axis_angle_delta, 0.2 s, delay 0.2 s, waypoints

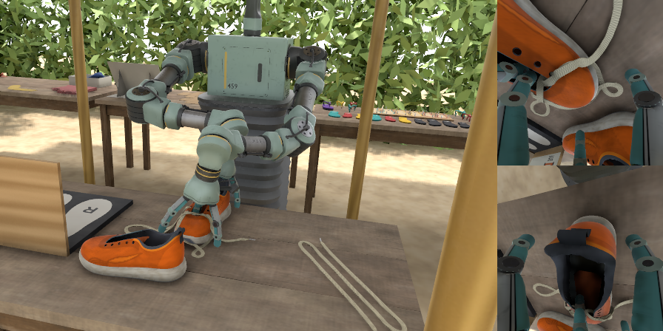R 410 -20 51, -1 -25 -97, 61 76 -21, 142, tips 0 -82 146, 71 41 147, -69 39 147. L 581 -15 44, -4 -25 -97, 29 92 -25, 142, tips 0 81 147, 67 -41 148, -71 -41 146. Base. Camera 1477 314 535, -93 -19 -32, -22 97 5

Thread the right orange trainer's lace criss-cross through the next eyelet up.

right position: 0.1 0.6 0.4; rotation: 0.99 -0.12 0.08 4.6; thumb: 0.0 -0.1 0.0; index: 0.0 0.0 0.0; middle: -0.5 0.6 -0.2
left position: 0.0 0.8 0.6; rotation: 0.98 -0.20 -0.06 4.9; thumb: 0.0 0.1 -0.1; index: 0.9 -0.1 -0.3; middle: 0.0 0.0 0.0
base: 0.0 0.0 0.0
